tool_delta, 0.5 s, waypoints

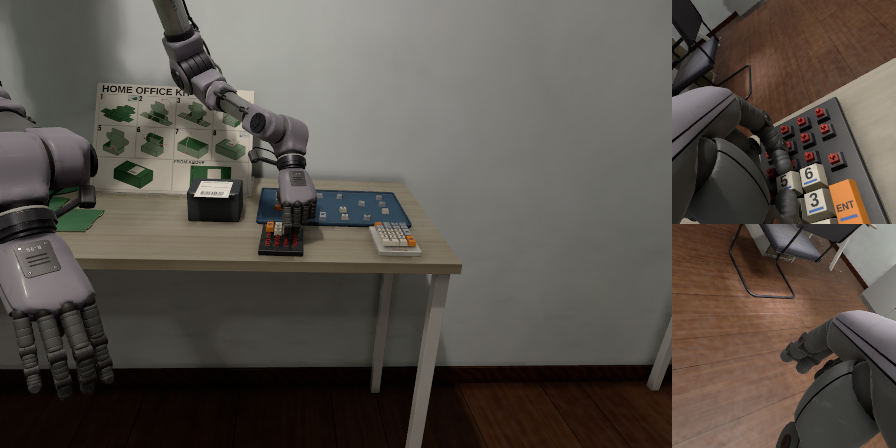R -274 367 472, 0 100 0, 71 0 -71, 96, tips 15 -12 123, 26 105 124, 5 106 125, -16 106 122, -40 102 103. L -77 436 1010, 0 100 0, -28 0 96, 4, tips 16 -32 109, 22 -58 110, 5 -43 70, -11 -40 63, -27 -38 57. Base. Camera 460, 2 38 93, 100 -6 0

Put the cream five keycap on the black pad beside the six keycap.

R500500500 L500500497500500500507t500505500i500496500m500500501r500500500l500500500 B500500500
